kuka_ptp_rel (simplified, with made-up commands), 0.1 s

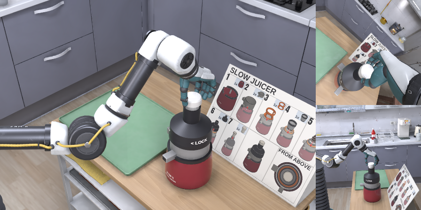R joints 66 56 68 41 -101 -8, 476 -650 319, -2 1 -100, 97 -26 -2, 47, tips 15 14 124, 21 76 125, 3 76 125, -13 70 121, -28 72 110. Torso joints 309. Base. Camera -437 -956 1049, 71 32 -62, 41 -91 0

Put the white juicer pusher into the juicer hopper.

PTP_REL {A1 -1.11, A2 0.45, A3 0.45, A4 0.83, A5 0.60, A6 0.43}
GRIP(32.5)
